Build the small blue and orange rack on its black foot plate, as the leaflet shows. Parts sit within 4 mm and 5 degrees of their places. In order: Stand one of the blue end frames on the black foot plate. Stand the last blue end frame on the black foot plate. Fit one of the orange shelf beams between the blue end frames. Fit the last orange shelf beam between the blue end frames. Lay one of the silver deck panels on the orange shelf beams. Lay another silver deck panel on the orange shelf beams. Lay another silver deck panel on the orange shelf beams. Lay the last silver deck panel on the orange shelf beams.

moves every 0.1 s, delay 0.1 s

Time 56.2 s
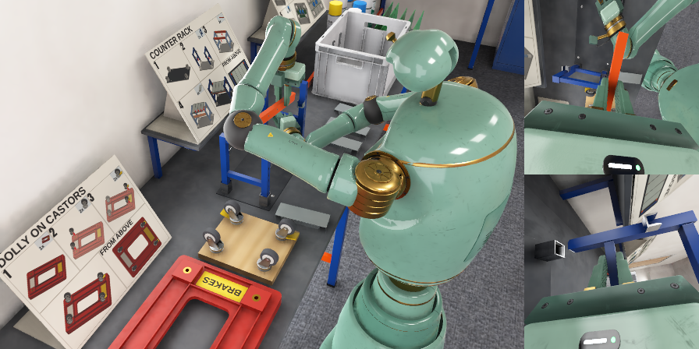C540 R518732605465500594500400500017e600714586 L522681543505599511591500458014e496658476

R500503500501500500500
R500508501
R501511501502500500500
R501510500
R501510500501501500500
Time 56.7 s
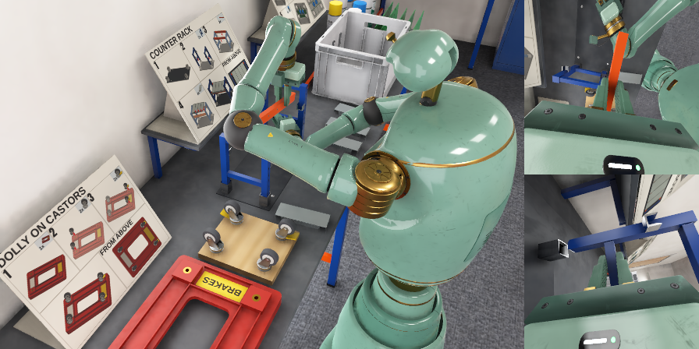C540 R518736606465498594501400498017e599715585 L522681543505599511591500458014e496658476

R500509500
R500509499
R501509500
R501511502
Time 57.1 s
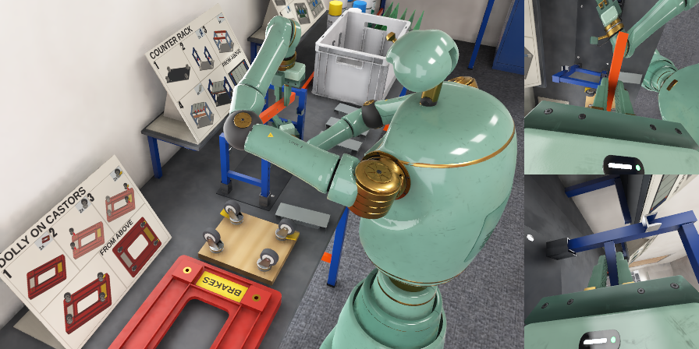C540 R517739605466498594500400498017e599717583 L522681543505599512591500458014e496658476

R501513503
R501512502
R501511502
R501509502
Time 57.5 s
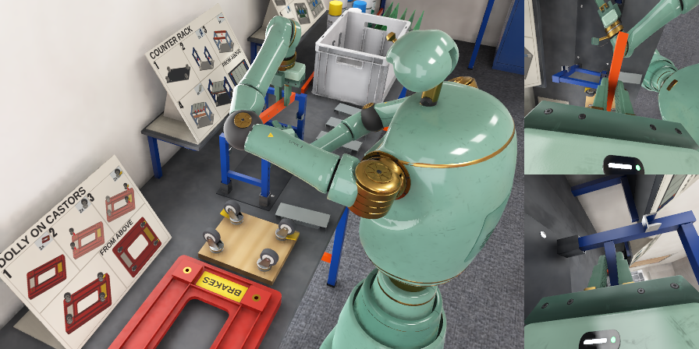C540 R518745605465498594501400498017e598718581 L522681543505599512591500458014e496658476

R500508502
R500506502
R501503502501500500500
R501504503
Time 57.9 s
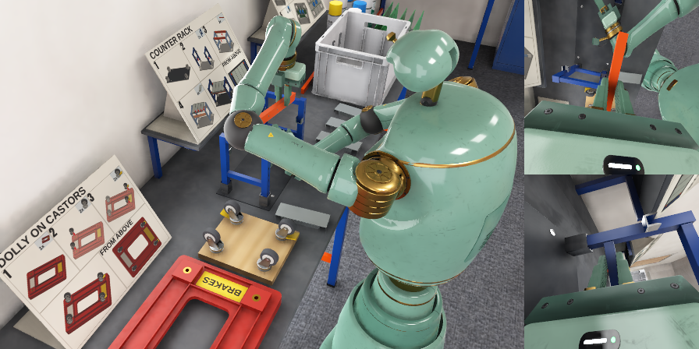C540 R517748605466498594500400498017e598719579 L522681543505599512591500458014e496658476

hold
hold
hold
R500500501
hold
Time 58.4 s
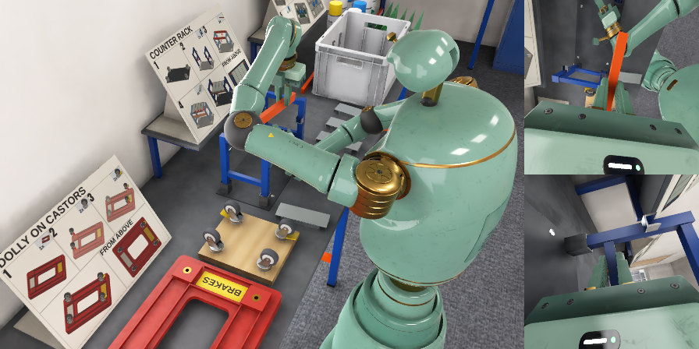C540 R517748605465498594501400498017e598719579 L522681543505599512591500458014e496658476

hold
hold
R500499500
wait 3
R500499500500500500500
hold
hold
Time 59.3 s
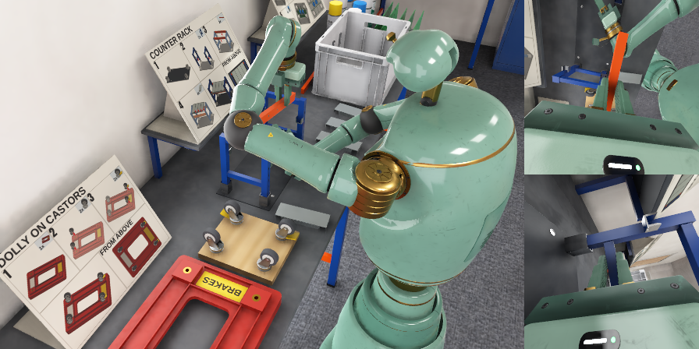C540 R517748605466498594500400498017e598719579 L522681543505599511591500458014e496658476

hold
R500499499500500500518
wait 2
R501500500
R501500499
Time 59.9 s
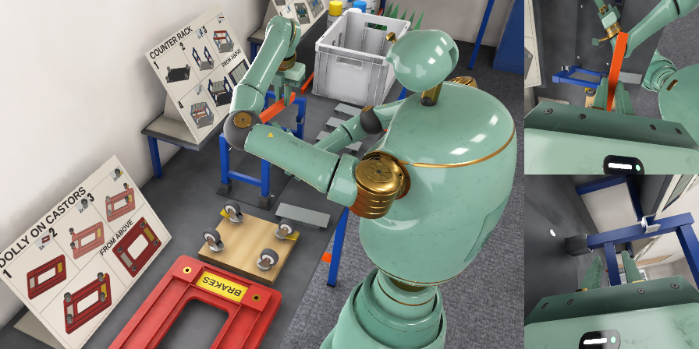C540 R517747605466498594500400498035e597719579 L522681543505599512591500458014e496658476

R504500493
R508499484501500501500
R512499475
R514499469500500501500
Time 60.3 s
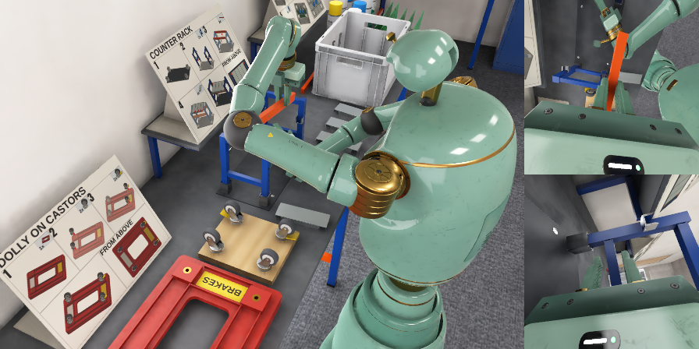C540 R519747601466497594501400498035e599722578 L522681543505599511591500458014e496658476

R517499462499500501500
R520499457499500501500
R523497455497500502500
R525495457495500504500
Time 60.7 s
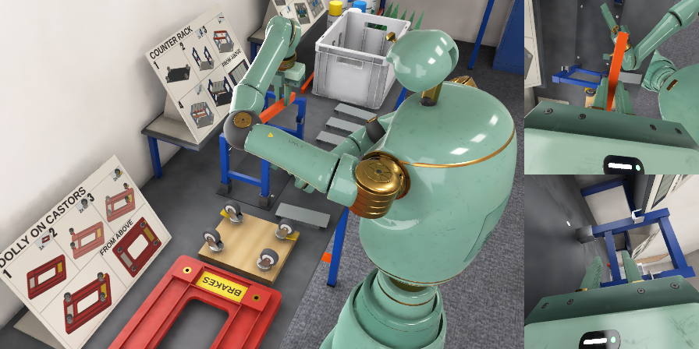C540 R527747585465499594502400500035e605730572 L522681543505599511591500458014e496658476

R526491468493501506500
R525487483490501508500
R525482502487501510500
R526478518484501512500
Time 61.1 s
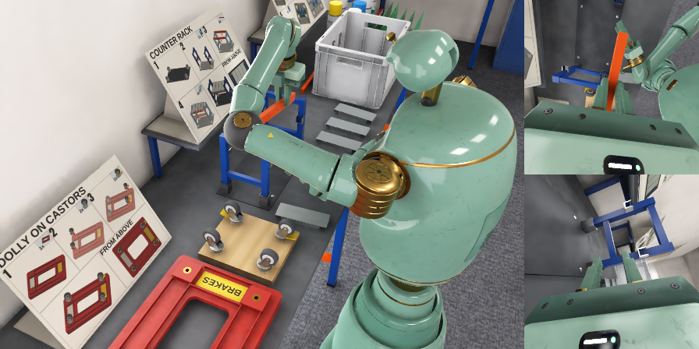C540 R537743574465508593511401513035e614737569 L522681543505599512591500458014e496658476

R526474531482501514500
R525471539481502515500
R525469543481502515500
R525468545481501515500
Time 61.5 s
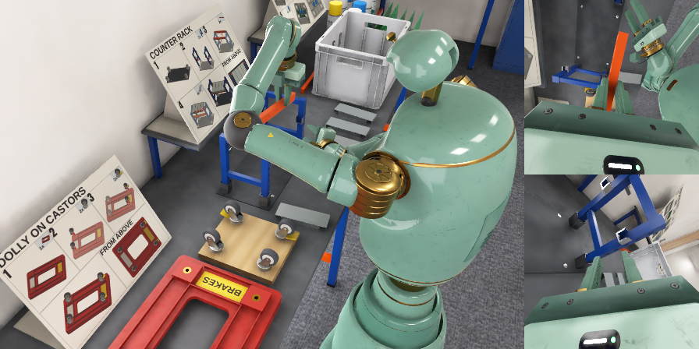C540 R548732587463526589530412537035e627734581 L522681543505599512591500458014e496658476

R525467546481501515500
R525467546480501514500
R525467545480501514500e536480523
R525467545480502515500e537475522
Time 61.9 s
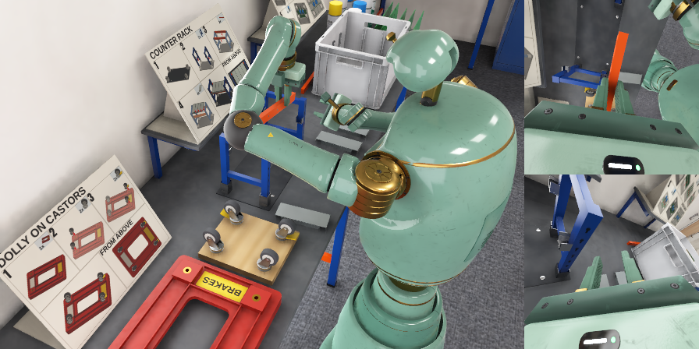C540 R558719606457542580547434559035e642726592 L522681543505599512591500458014e496658476

R525467544481502515500e539470522
R524467543482501514500e543461523
R522470539483501513500e541461518
R520471535484501512500e535467511
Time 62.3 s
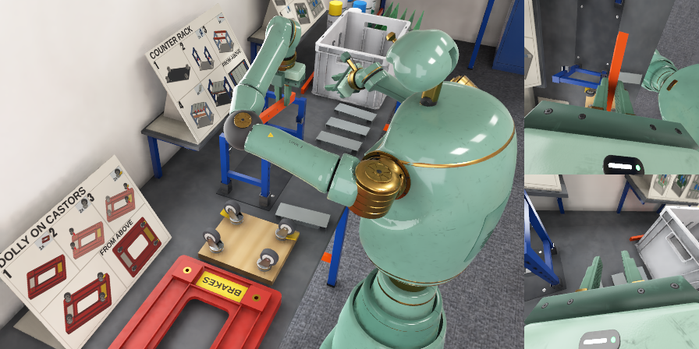C540 R568706624449552568558463572035e659711601 L522681543505599512591500458014e496658476

R517475529486501511500
R514479525487501510500
R510485519489500508500
R508488514491500507500
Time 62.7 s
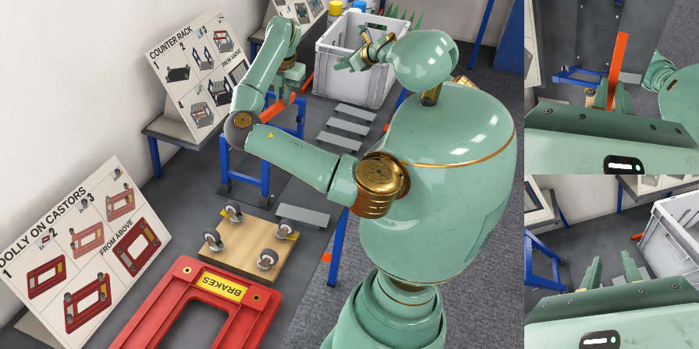C540 R574696636441557557563488577035e668703602 L522681543505599512591500458014e496658476

R505492508493500506500
R503495505495501504500
R502498502497501502500
R501499500499500501500
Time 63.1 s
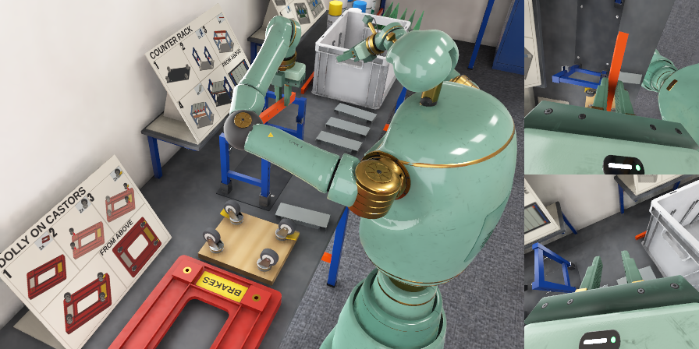C540 R576693640437558552564500577035e670702602 L522681543505599511591500458014e496658476

hold
hold
L502503506
L504508514
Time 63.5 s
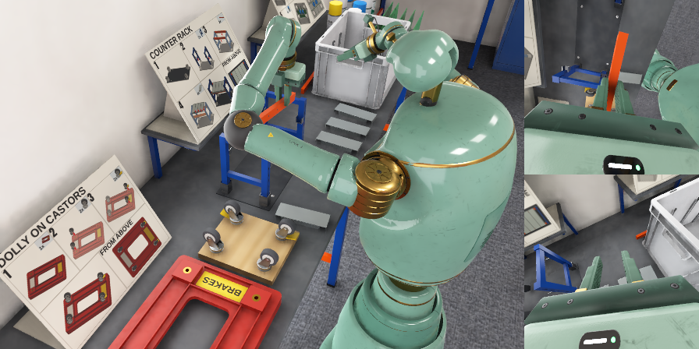C540 R576693640436557552563501577035e670702602 L522681543505599512591500458014e496658476

L506512522
L507515526
L508518531
L509521536
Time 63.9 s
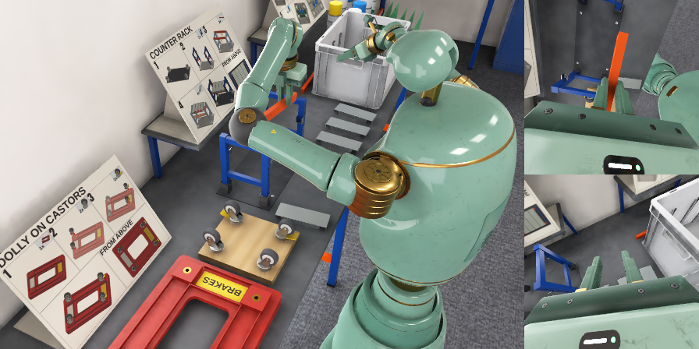C540 R576693640436557552563501577035e670702602 L524687553505599511591500458014e501661485

L509525537
L509529534
L507531526
L506532517e510523513
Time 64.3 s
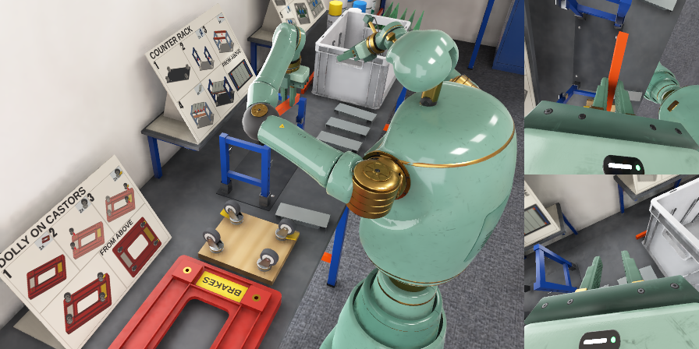C540 R576693640437557552563501577035e670702602 L528698567506599511591499458014e508666495

L504530510e506523507
L503527506e504520504
L502521503
L502515502
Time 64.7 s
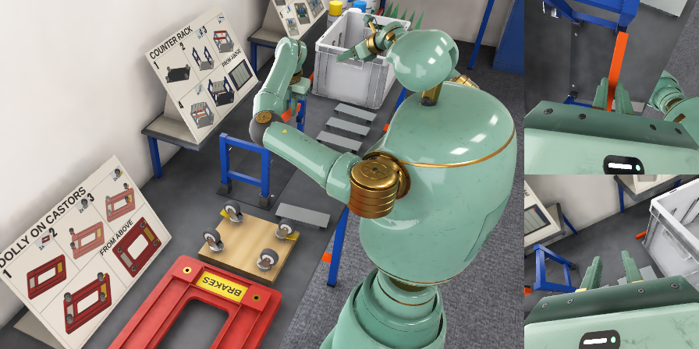C540 R576693640436557552563501577035e670702602 L529710572505599511591500458014e510675497

L501508501
L501504500
hold
L501499500499500500500
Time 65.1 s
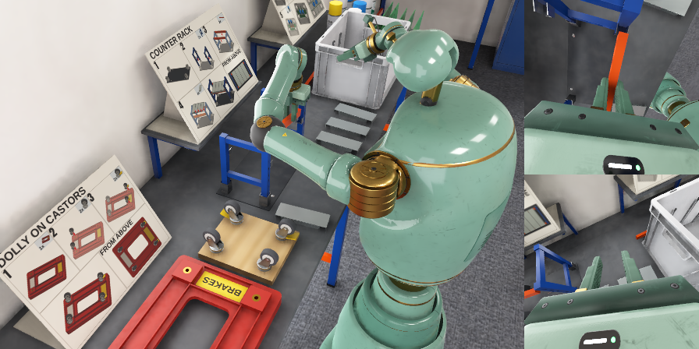C540 R576693640436557552563501577035e670702602 L530714572505599511591500459014e511676498

hold
hold
L501501502
L503502504
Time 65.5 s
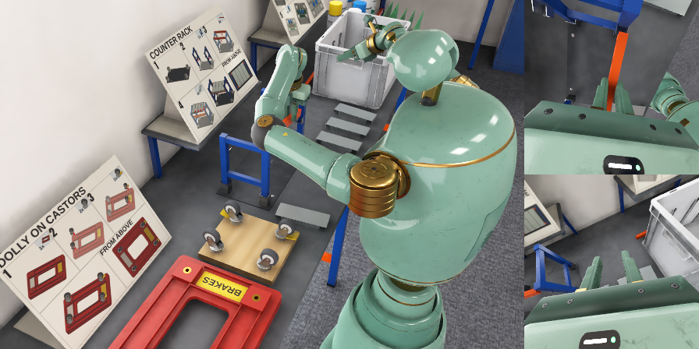C540 R576693640436557552563501577035e670702602 L530714573505599511591500459014e511676498

L504503506499500500500
L504503506499499500500
L504502506
L503503505
